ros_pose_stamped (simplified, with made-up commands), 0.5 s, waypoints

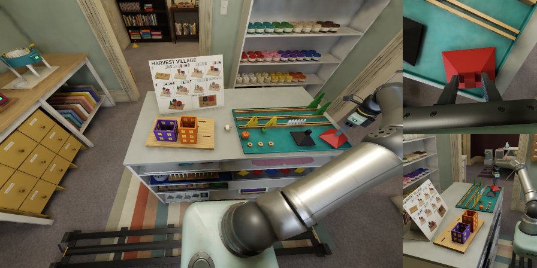R 417 -567 71, 0 0 -100, 48 -88 0, 40. Base. Head -2 51. Camera 8 148 589, 62 -2 -78, -3 -100 0
pose: {position: {x: 0.4166, y: -0.5675, z: 0.0706}, orientation: {x: -0.969, y: -0.246, z: 0.001, w: 0.001}}
gripper: {position: 0.0402}
base: {forward: 0.0000, left: 0.0000, turn_left: 0.000}
head: {pan: -0.031, tilt: 0.898}

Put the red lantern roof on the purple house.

pose: {position: {x: 0.4162, y: -0.5672, z: 0.0706}, orientation: {x: -0.968, y: -0.250, z: 0.001, w: 0.000}}
gripper: {position: 0.0000}
base: {forward: 0.0000, left: -0.0007, turn_left: 0.000}
